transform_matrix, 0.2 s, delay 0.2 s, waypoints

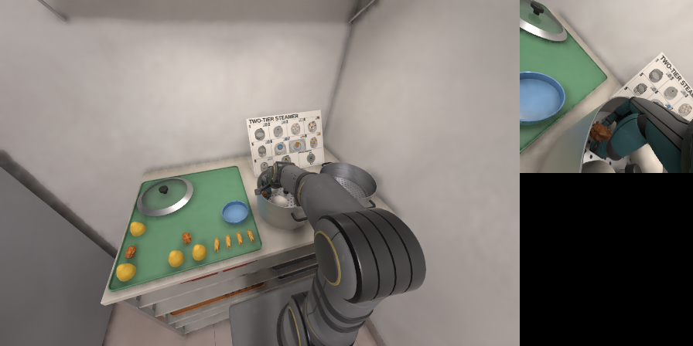R 470 -19 107, 0 0 -100, 100 2 0, 15, tips 13 20 105, 13 57 105, 6 37 56. Base. Camera 21 136 617, 73 -21 -65, -27 -96 0
matrix: -0.021 1.000 -0.004 0.470 1.000 0.021 -0.002 -0.019 -0.002 -0.004 -1.000 0.107; gripper: 0.015; thumb: 0.013 0.020 0.105; index: 0.013 0.057 0.105; middle: 0.006 0.037 0.056
base: 0.000 0.000 0.000

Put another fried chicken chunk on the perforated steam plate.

matrix: -0.021 1.000 -0.003 0.470 1.000 0.021 -0.002 -0.019 -0.002 -0.003 -1.000 0.092; gripper: 0.001; thumb: 0.013 0.026 0.104; index: 0.014 0.052 0.104
